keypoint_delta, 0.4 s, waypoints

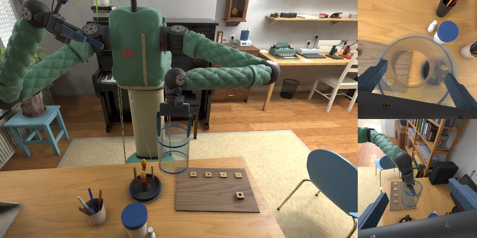R -295 154 709, 89 37 -25, -9 -39 -92, 110. L -13 473 619, -3 92 -39, -100 0 7, 104. Camera 840, 1 55 84, 100 -2 0

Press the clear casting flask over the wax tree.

R499500500500501499499501499 L406495515489500507499500488
